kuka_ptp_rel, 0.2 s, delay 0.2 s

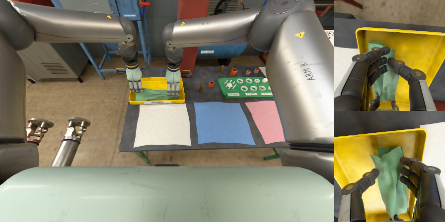R joints 108 5 -120 75 -67 26 -21, 595 -31 37, -2 1 -100, -100 -3 2, 42, tips 0 -30 145, 23 29 147, 0 29 147, -23 29 147. L joints 112 22 -123 83 -69 26 -29, 591 166 49, -6 0 -100, 100 2 -6, 0, tips 0 6 143, 23 -8 147, 0 -11 146, -23 -8 147. Torso joints 653. Base. Head 0 57. Camera 126 0 534, 54 0 -84, 0 -100 0

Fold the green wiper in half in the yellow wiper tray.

R: PTP_REL {A1 -0.52, A2 -0.09, A3 -0.14, A4 -0.18, A5 0.29, A6 -0.38, A7 0.01}
R: GRIP(44.0)
